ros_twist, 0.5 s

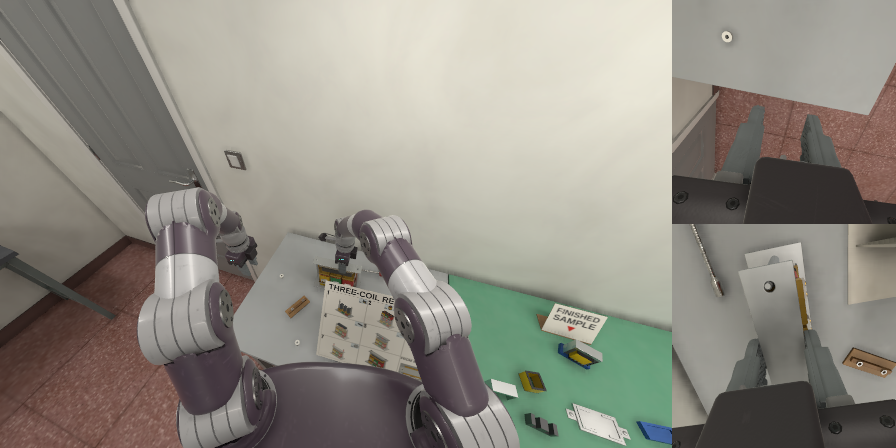R 530 8 154, 0 0 -100, -98 18 0, 37. L 455 343 224, 0 0 -100, -97 23 0, 36. Base. Camera 25 7 905, 70 4 -71, 6 -100 0

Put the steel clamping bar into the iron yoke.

right_twist: {linear: {x: 0.001, y: -0.002, z: -0.030}, angular: {x: 0.00, y: 0.00, z: 0.00}}
right_gripper: {position: 0.001}
left_twist: {linear: {x: 0.000, y: 0.000, z: 0.000}, angular: {x: 0.00, y: 0.00, z: 0.00}}
left_gripper: {position: 0.036}
cmd_vel: {linear: {x: 0.000, y: 0.000}, angular: {z: 0.000}}
